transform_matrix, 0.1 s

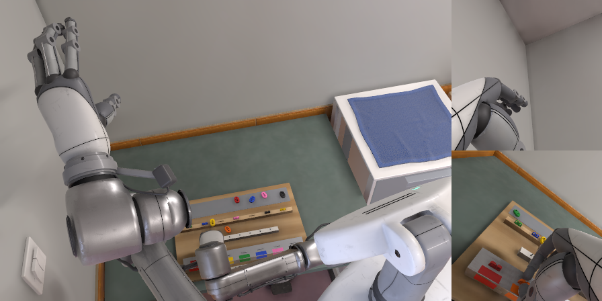R 538 12 38, 0 0 -100, 81 -58 0, 0, tips 18 39 122, 19 62 123, 7 48 70, -11 45 62. L 504 148 852, 77 -62 -17, -35 -19 -92, 104, tips 9 10 133, 25 -112 135, 6 -113 135, -11 -113 131. Base. Camera -7 313 1235, 52 -39 -76, -66 -75 -8
right matrix: 0.584 0.812 -0.002 0.538 0.812 -0.584 0.002 0.012 0.000 -0.003 -1.000 0.038; gripper: 0.000; thumb: 0.018 0.039 0.122; index: 0.019 0.062 0.123; middle: 0.007 0.048 0.070; ring: -0.011 0.045 0.062
left matrix: -0.539 -0.353 0.765 0.504 -0.761 -0.187 -0.622 0.148 0.362 -0.917 -0.168 0.852; gripper: 0.104; thumb: 0.009 0.010 0.133; index: 0.025 -0.112 0.135; middle: 0.006 -0.113 0.135; ring: -0.011 -0.113 0.131
base: 0.000 0.000 0.000

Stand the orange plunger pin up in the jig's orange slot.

right matrix: 0.584 0.811 -0.002 0.537 0.811 -0.584 0.002 0.011 0.000 -0.002 -1.000 0.038; gripper: 0.005; thumb: 0.017 0.036 0.122; index: 0.018 0.066 0.123; middle: 0.007 0.047 0.076; ring: -0.011 0.044 0.069
left matrix: -0.539 -0.353 0.765 0.504 -0.761 -0.186 -0.621 0.148 0.361 -0.917 -0.169 0.852
